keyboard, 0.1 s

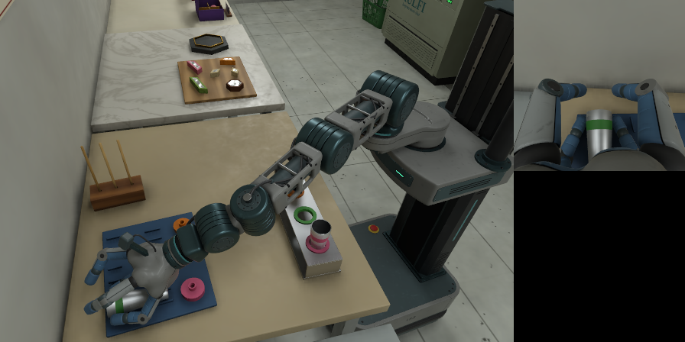R -280 672 378, -83 49 -26, 12 62 78, 68, tips 0 -42 157, 42 0 157, 0 45 157, -45 0 157. Base. Camera 735, 1 67 74, 100 -2 0

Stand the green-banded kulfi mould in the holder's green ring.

> d3 r9 w1 x3
